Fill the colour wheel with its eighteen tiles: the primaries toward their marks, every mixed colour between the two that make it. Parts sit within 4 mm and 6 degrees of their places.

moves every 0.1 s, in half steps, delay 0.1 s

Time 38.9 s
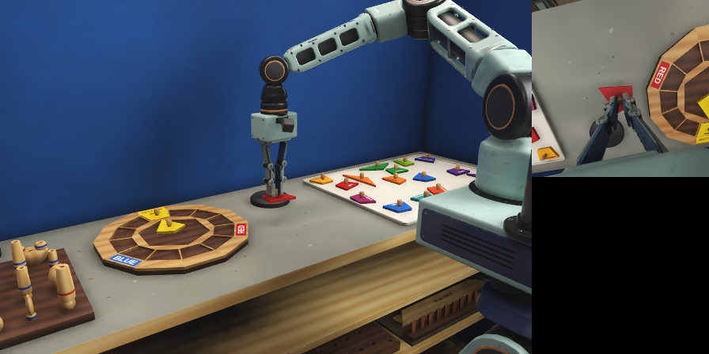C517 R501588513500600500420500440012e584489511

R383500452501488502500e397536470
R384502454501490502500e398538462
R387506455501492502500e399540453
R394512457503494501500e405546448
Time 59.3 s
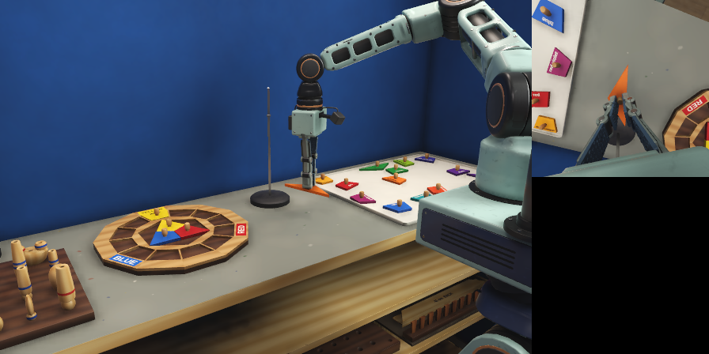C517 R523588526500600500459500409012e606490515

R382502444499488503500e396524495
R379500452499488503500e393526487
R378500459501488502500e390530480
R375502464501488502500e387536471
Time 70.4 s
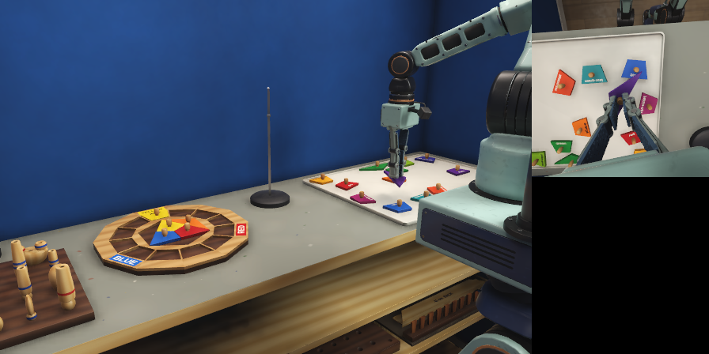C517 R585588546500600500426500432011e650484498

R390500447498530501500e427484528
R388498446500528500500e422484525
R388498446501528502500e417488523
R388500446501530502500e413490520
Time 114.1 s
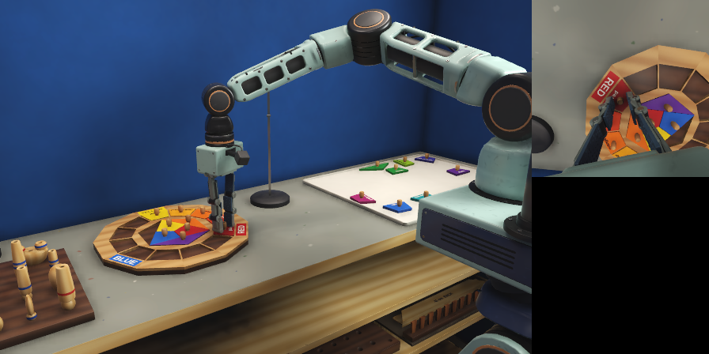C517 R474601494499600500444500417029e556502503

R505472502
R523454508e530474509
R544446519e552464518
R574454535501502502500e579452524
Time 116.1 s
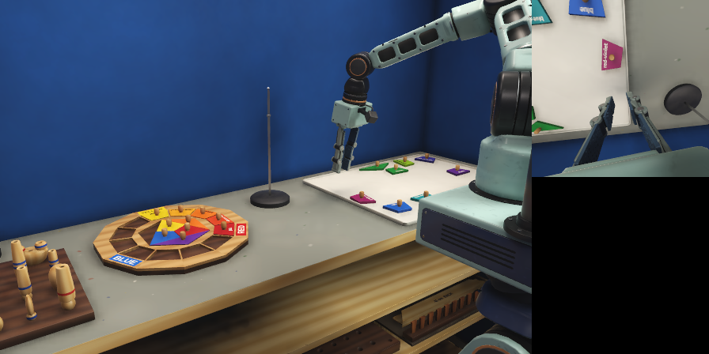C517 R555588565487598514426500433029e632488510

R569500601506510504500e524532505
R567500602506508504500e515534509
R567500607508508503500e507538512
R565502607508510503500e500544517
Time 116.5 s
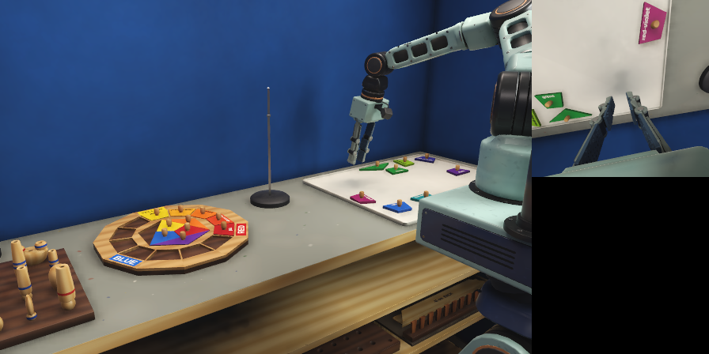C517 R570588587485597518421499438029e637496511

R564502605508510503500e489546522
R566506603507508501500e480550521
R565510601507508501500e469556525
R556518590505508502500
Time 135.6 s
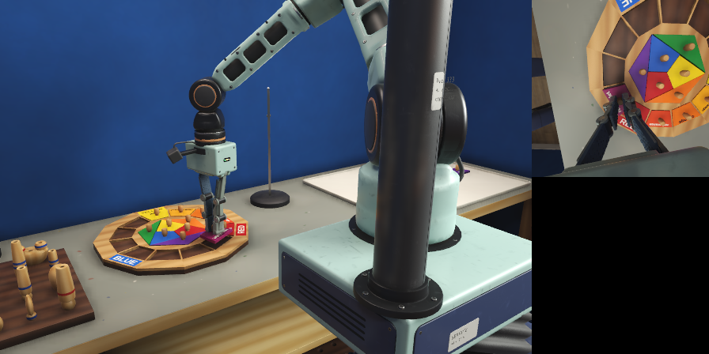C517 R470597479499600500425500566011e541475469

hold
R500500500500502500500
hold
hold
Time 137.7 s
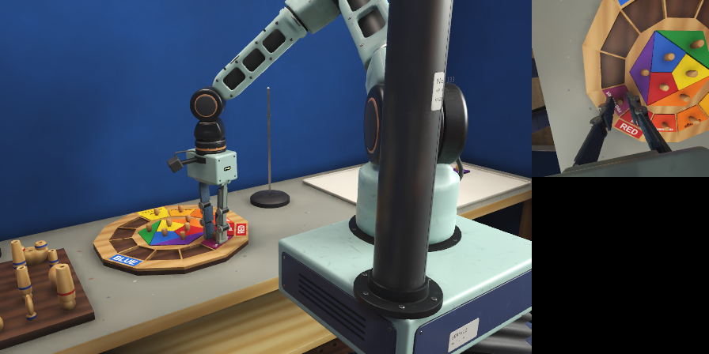C517 R471601479500600500425500566029e539477470

R504472500
R523456508e533476486
R545448521e555472482
R577456536e575472476
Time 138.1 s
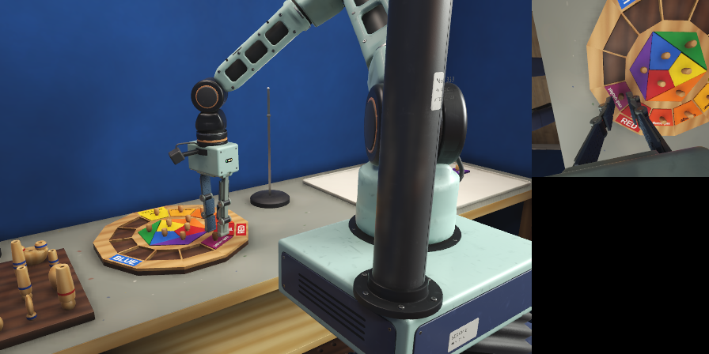C517 R473596480500600500425499566029e543474468

R600472544e585478474
R610484548e587486475
R612492547e583492477
R615498548e577498477
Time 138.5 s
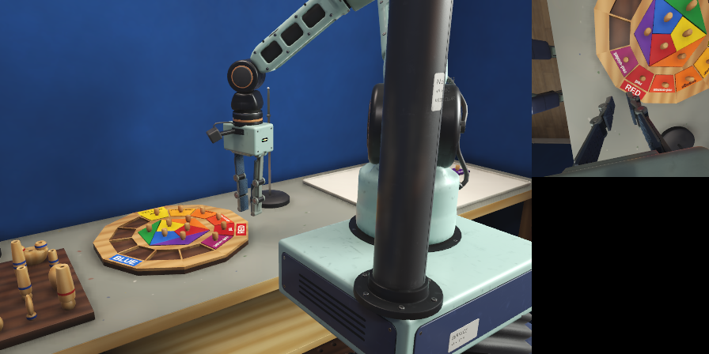C517 R493589489499600500425499566029e561469463

R615500548e573502477
R613502549e568506477
R613502549e564510476
R614500551e562512477
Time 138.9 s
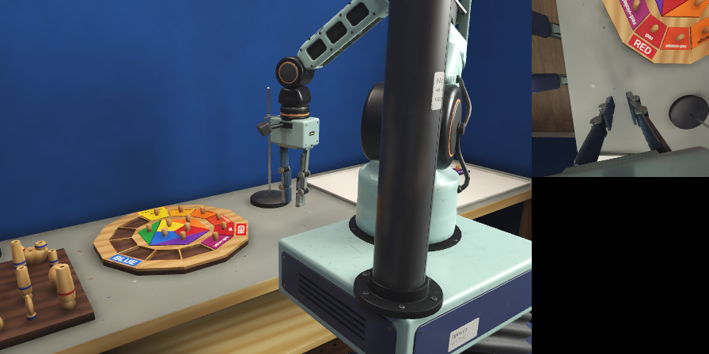C517 R518588500499600500425499566029e578469457

R614500551502502499500e558516479
R613500549e553518481
R615500548e549522482
R613502549e544526486
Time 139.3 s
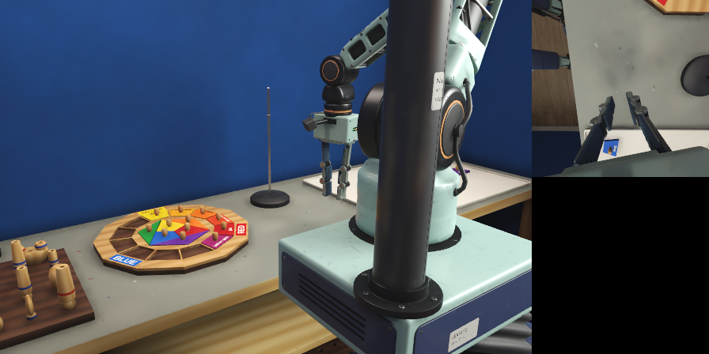C517 R544588511499600500426499567029e591473452

R613504549e540530492
R615506548e537534496
R610510548e533538502
R597518543499502498500e526540507
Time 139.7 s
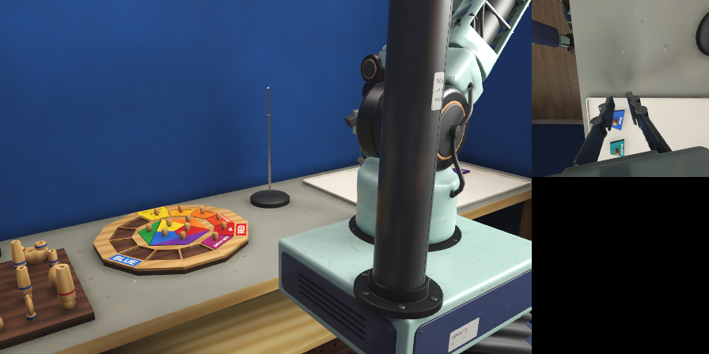C517 R569589522499600500426499567029e601480450

R579524535e519538510
R548526522
R521524509
R506514504
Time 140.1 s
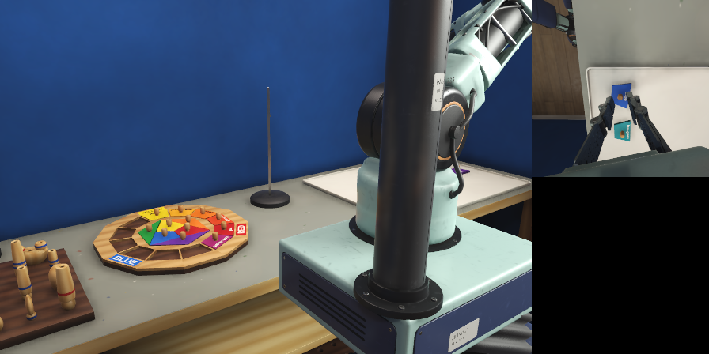C517 R586593529499600499426500567029e606488452

hold
hold
hold
R497516499
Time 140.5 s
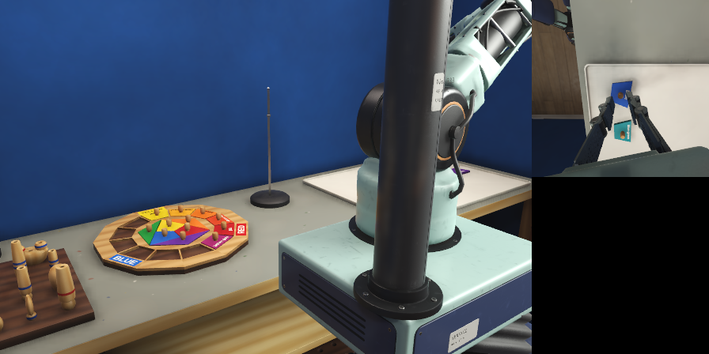C517 R587595530500600500426500567029e606489452

R497532499
R497534499
R499526498
R500514500
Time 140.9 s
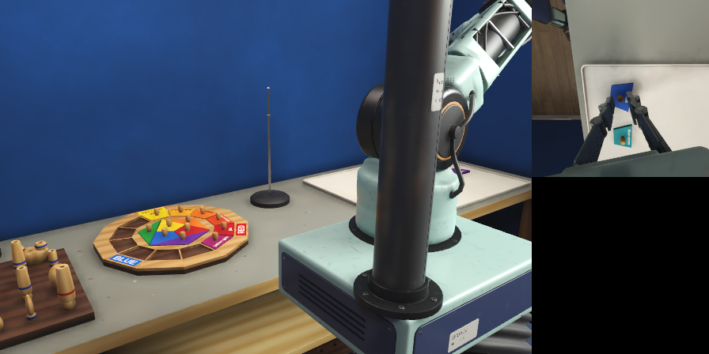C517 R587600529500600500426500568029e606491454

R500506500
hold
R500500500500500500471
hold
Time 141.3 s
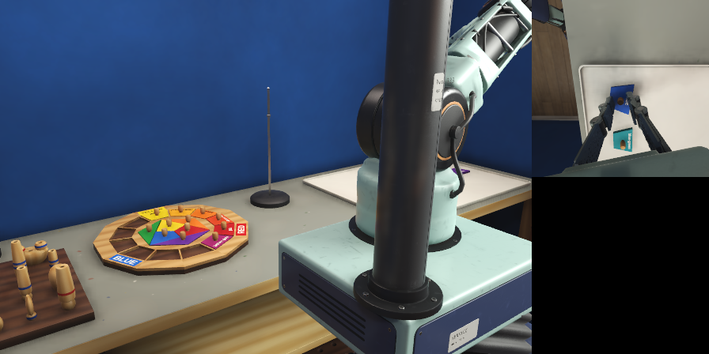C517 R587602529500600500426500567029e606492454

hold
hold
hold
hold
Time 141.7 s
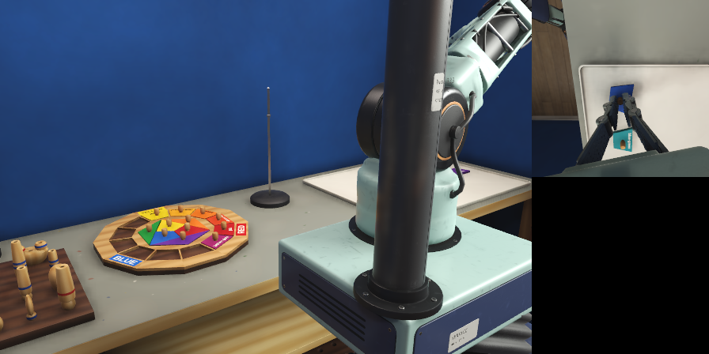C517 R587602529500600500426500567012e606492454

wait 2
R500486500e504496494
R497472499e503488490
R479454491500496500500e495472487
R453444480500490500500e487458484
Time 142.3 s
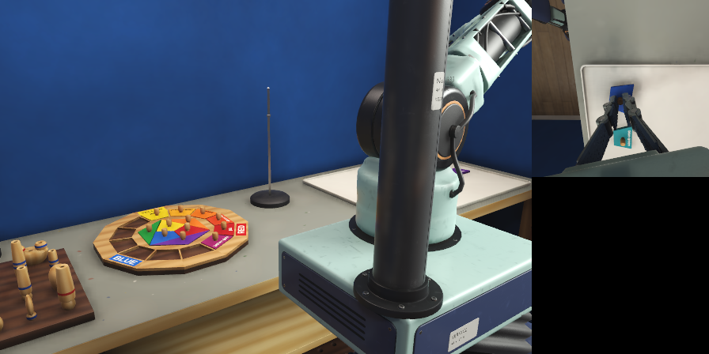C517 R587599529500600500426500567012e606491453

R423452469500480500500e480454487
R397468460500472500500e474460495
R387484455498462501500e471472503
R382492453498452501500e471480509
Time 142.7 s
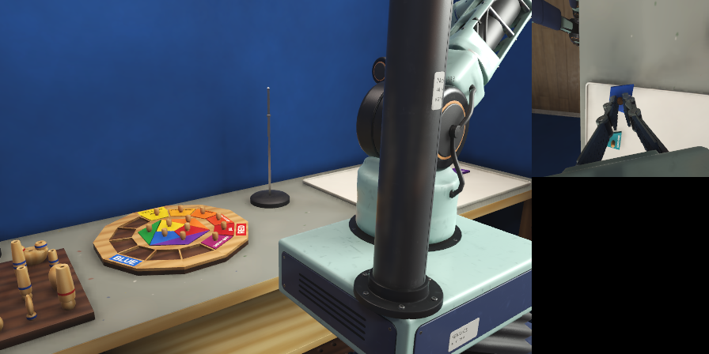C517 R571590523500600501417500556012e602481450

R383496452498448501500e472488516
R384498454498446501500e470494521
R383500452498446501500e466498527
R383500452498446501500e461500531
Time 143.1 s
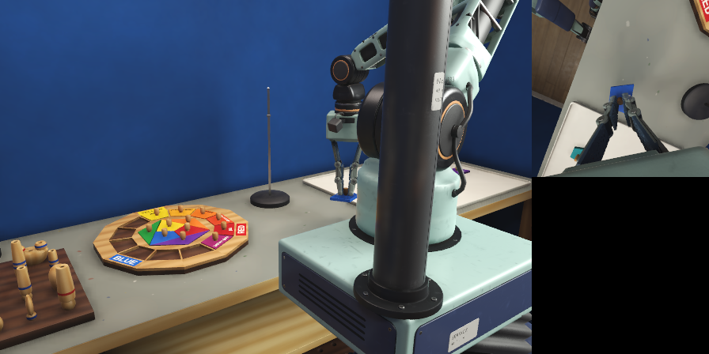C517 R548588514501600500403501526012e595478454

R384500454499446503500e456504535
R382502453499444503500e450508537
R383500452500444500500e445512540
R383500452500446500500e439514540
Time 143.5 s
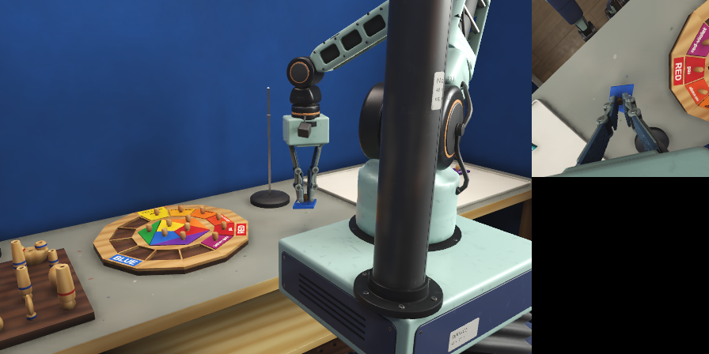C517 R519589502501600500402501479012e585478461

R386500453500446500500e432516540
R384500454499444503500e426520541
R382500455499444503500e420522537
R384500454500446500500e414524533
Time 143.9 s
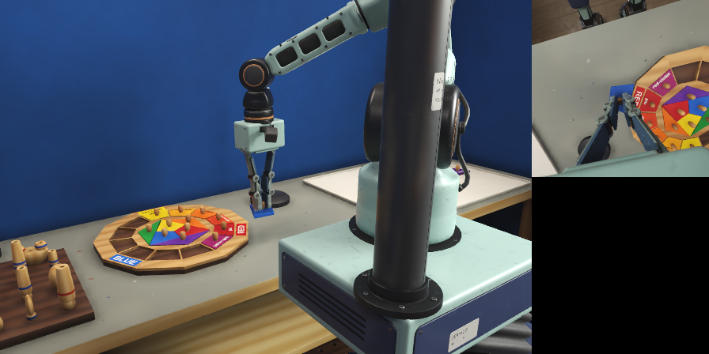C517 R497589493502600500417501445012e569482470

R385500452500446500500e410526528
R383500452501446502500e406528523
R384500454501448502500e403530516
R384502454501448502500e398532509
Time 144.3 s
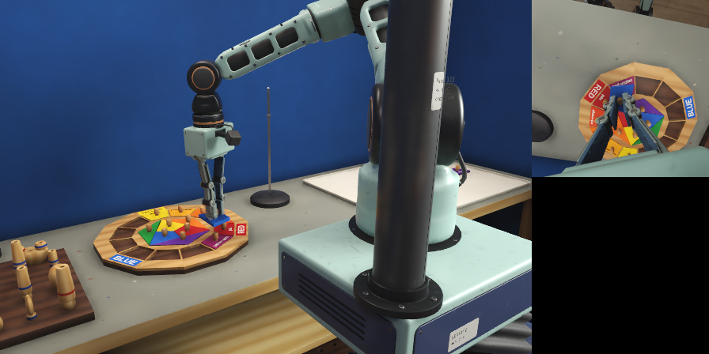C517 R471589482502600500447501415012e548488477

R389508455501456502500e399534502
R394514457501464502500e401534495
R410522465501474502500e415534492
R433528473501484502500e436532491
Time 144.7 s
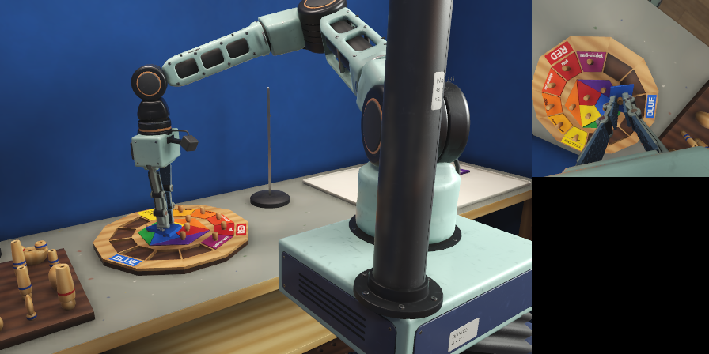C517 R443590471502600501483501401012e525495477

R458528482499490503500
R477524492
R490520497
R497514499
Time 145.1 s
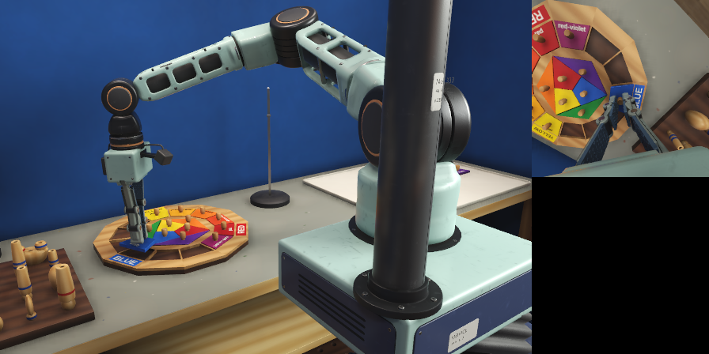C517 R432596467501600501492501400012e515501476

hold
R502502499
hold
hold
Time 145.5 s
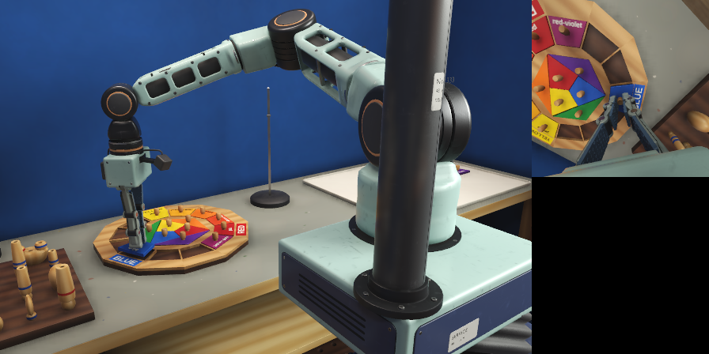C517 R432598466501600501492501400012e514502476

R499504503
R497508503
R498510501
R500512500501500502500
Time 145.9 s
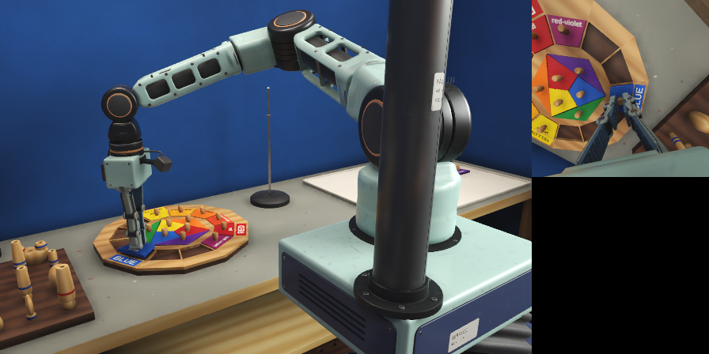C517 R431599467501600501492501400012e514502476

R500510500
R500508500
R500504500
hold
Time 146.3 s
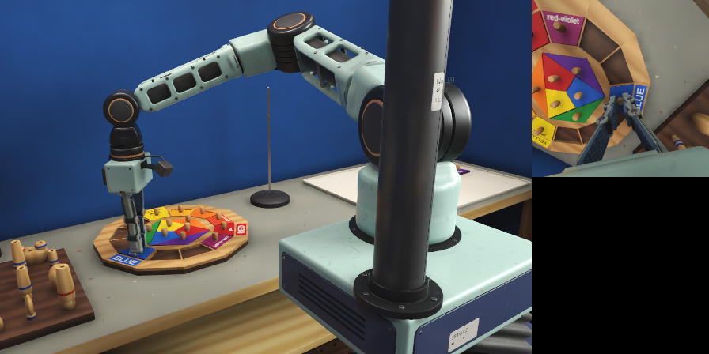C517 R431601467500600501492501400012e514503476

hold
R500502500500500500517
hold
hold
hold
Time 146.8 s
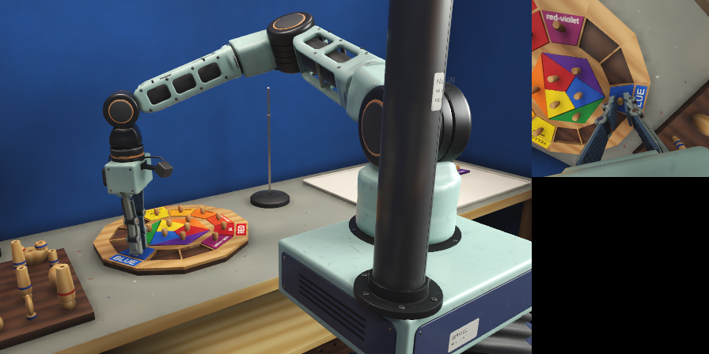C517 R431602467500600501492501400021e514503476

hold
hold
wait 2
R500488500
R503472501
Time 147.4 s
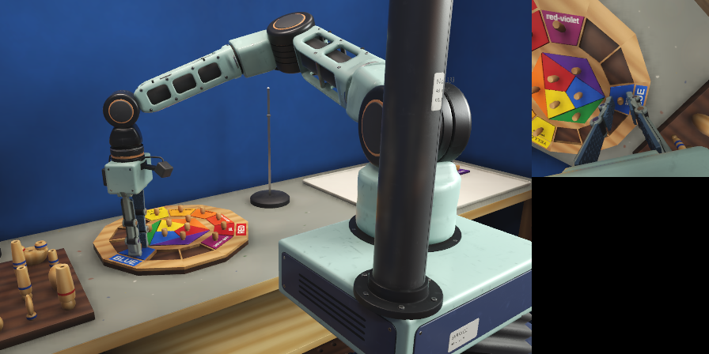C517 R431601467500600501492501400029e514503476

R522456511500502500500e528478504
R547448520500506500500e553470509
R576454534500512500500e580462511
R600470544499516498500e597464510
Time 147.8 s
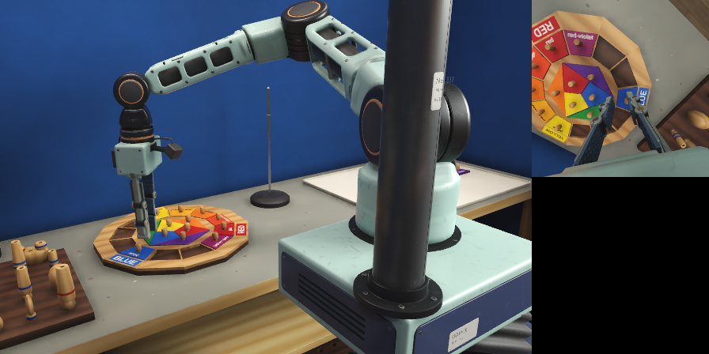C517 R439591470500600501489501401029e520498477

R609484551497524499500e604468505
R611494550497530499500e603472499
R613498549499534498500e603476493
R613500549499538498500e598478486
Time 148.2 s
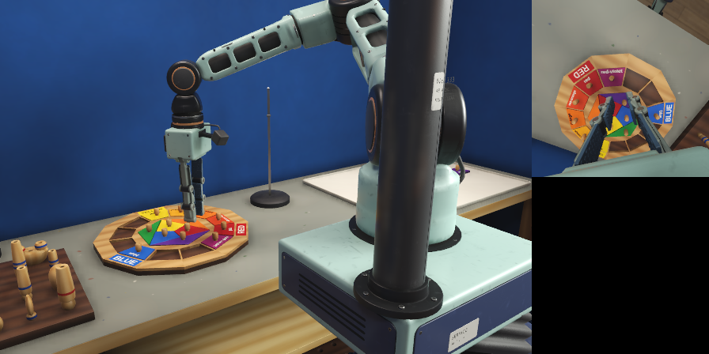C517 R460588480500600501473500404029e543491478

R613500549499540498500e594480481
R611500550500540500500e592482476
R613500549500540500500e585482470
R613500549499540498500e580486468
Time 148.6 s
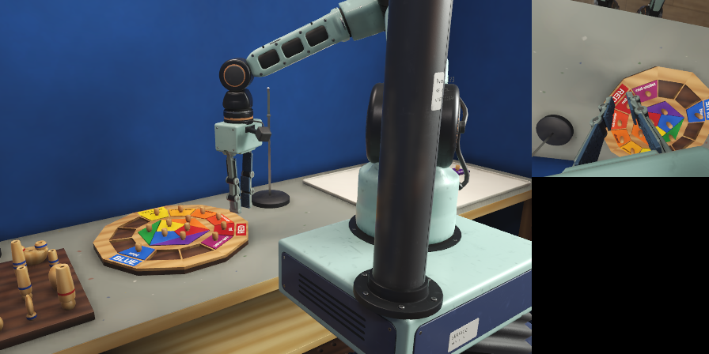C517 R488588492499600501442500418029e565486474

R614500551499540498500e573490466
R614500551499540498500e570492465
R613500549499540498500e563494464
R614500551499540498500e557496464
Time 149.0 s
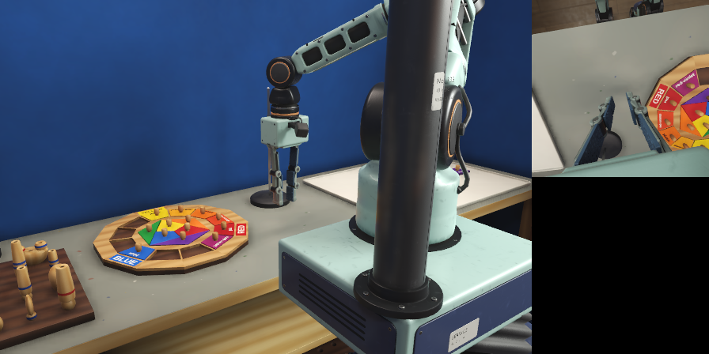C517 R513588503500600500420500440029e583484466

R614500551502540499500e551498466
R614500551502540499500e547500468
R610502548499540498500e539506473
R611502550499540498500e534508478
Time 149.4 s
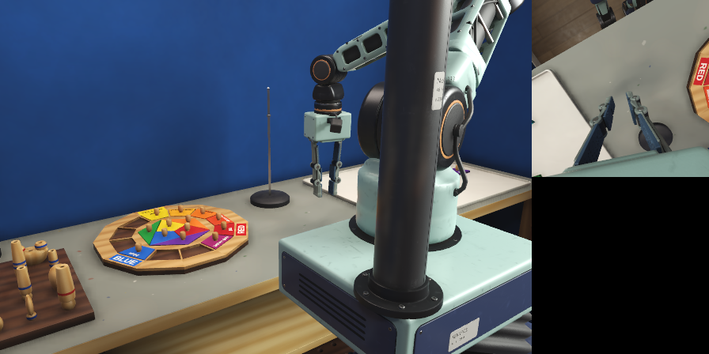C517 R535588513499600500407500464029e595483458

R614500551501540497500e533510480
R613500549502540499500e528514484
R613502549500540500500e523516488
R611500550500540500500e520522496
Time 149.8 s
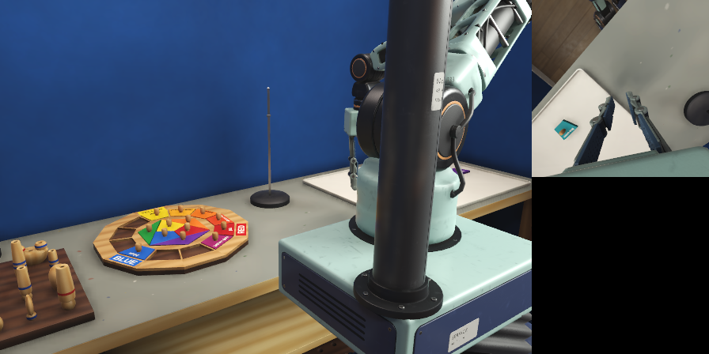C517 R563588525499600500400499498029e603486454

R614500551501540497500e515522500
R613502549501540497500e511528506
R611506550501536497500e510538513
R611512550501532497500
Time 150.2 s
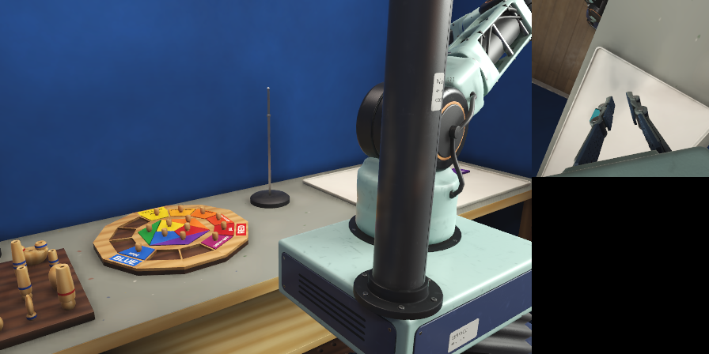C517 R585588535499600499403499525029e606492454

R595520543502526499500
R577524536502520499500
R548526522501512497500
R520524511501508497500
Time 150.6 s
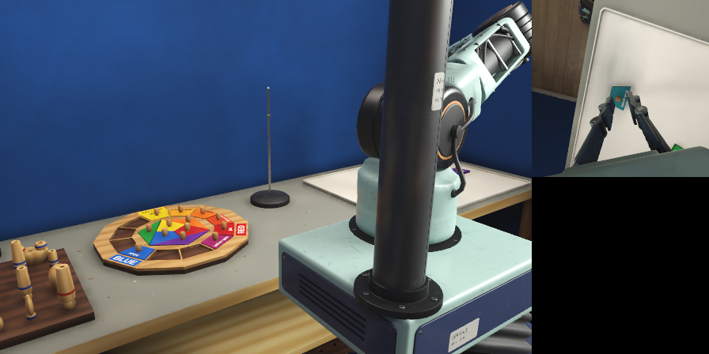C517 R607592544499600500410499544029e607502459

R504514505
hold
hold
hold
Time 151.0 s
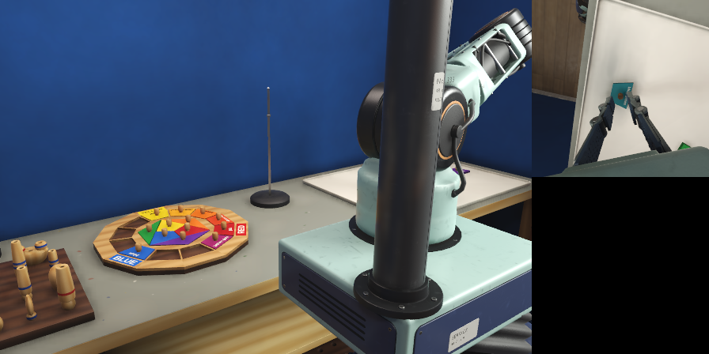C517 R610595546500600500412500548029e606505460

R500516500
R500532500
R498534501e504522505
R498524501
